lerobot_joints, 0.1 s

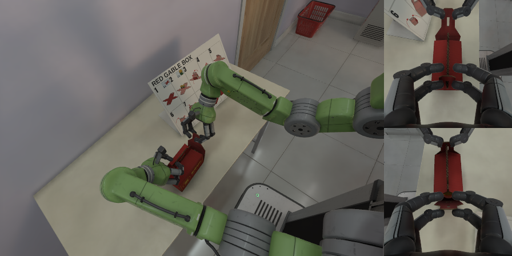R joints -9 -11 52 71 82 -128 68, 482 16 154, 1 59 -81, 100 -2 0, 14, tips 18 -15 131, 18 15 131, -18 15 131, -18 -15 130. L joints 13 -20 86 33 86 -134 43, 484 147 154, -1 -59 -81, -100 3 0, 14, tips 19 15 130, 18 -15 130, -18 -15 130, -18 15 130. Torso joints 755. Base. Camera 242 263 791, 37 -37 -85, -81 -57 -10
{"right_j1.pos": -9.3, "right_j2.pos": -10.5, "right_j3.pos": 51.8, "right_j4.pos": 71.4, "right_j5.pos": 82.2, "right_j6.pos": -128.0, "right_j7.pos": 67.5, "right_grip.pos": 11, "right_thumb_x.pos": 17.9, "right_thumb_y.pos": -14.7, "right_thumb_z.pos": 130.7, "right_index_x.pos": 18.4, "right_index_y.pos": 14.9, "right_index_z.pos": 130.5, "right_middle_x.pos": -18.4, "right_middle_y.pos": 14.8, "right_middle_z.pos": 130.9, "right_ring_x.pos": -18.4, "right_ring_y.pos": -14.8, "right_ring_z.pos": 130.4, "left_j1.pos": 13.5, "left_j2.pos": -20.0, "left_j3.pos": 85.7, "left_j4.pos": 33.3, "left_j5.pos": 86.1, "left_j6.pos": -134.4, "left_j7.pos": 43.0, "left_grip.pos": 11, "left_thumb_x.pos": 18.7, "left_thumb_y.pos": 15.4, "left_thumb_z.pos": 130.5, "left_index_x.pos": 18.4, "left_index_y.pos": -14.5, "left_index_z.pos": 130.4, "left_middle_x.pos": -18.4, "left_middle_y.pos": -15.2, "left_middle_z.pos": 130.1, "left_ring_x.pos": -18.4, "left_ring_y.pos": 15.0, "left_ring_z.pos": 130.2, "t1.pos": 754.7, "forward.pos": 0.0, "left.pos": 0.0, "turn_left.pos": 0.0}

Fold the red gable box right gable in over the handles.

{"right_j1.pos": -11.8, "right_j2.pos": -9.4, "right_j3.pos": 51.6, "right_j4.pos": 70.9, "right_j5.pos": 80.5, "right_j6.pos": -126.2, "right_j7.pos": 68.5, "right_grip.pos": 11, "right_thumb_x.pos": 18.3, "right_thumb_y.pos": -14.7, "right_thumb_z.pos": 130.7, "right_index_x.pos": 18.4, "right_index_y.pos": 14.8, "right_index_z.pos": 129.9, "right_middle_x.pos": -18.4, "right_middle_y.pos": 15.0, "right_middle_z.pos": 130.3, "right_ring_x.pos": -18.4, "right_ring_y.pos": -14.7, "right_ring_z.pos": 129.6, "left_j1.pos": 13.5, "left_j2.pos": -20.0, "left_j3.pos": 85.7, "left_j4.pos": 33.3, "left_j5.pos": 86.1, "left_j6.pos": -134.4, "left_j7.pos": 43.0, "left_grip.pos": 11, "left_thumb_x.pos": 18.7, "left_thumb_y.pos": 14.8, "left_thumb_z.pos": 130.2, "left_index_x.pos": 18.4, "left_index_y.pos": -14.8, "left_index_z.pos": 130.6, "left_middle_x.pos": -18.4, "left_middle_y.pos": -14.6, "left_middle_z.pos": 129.9, "left_ring_x.pos": -18.4, "left_ring_y.pos": 15.1, "left_ring_z.pos": 130.2, "t1.pos": 754.7, "forward.pos": 0.1, "left.pos": 0.0, "turn_left.pos": 0.0}
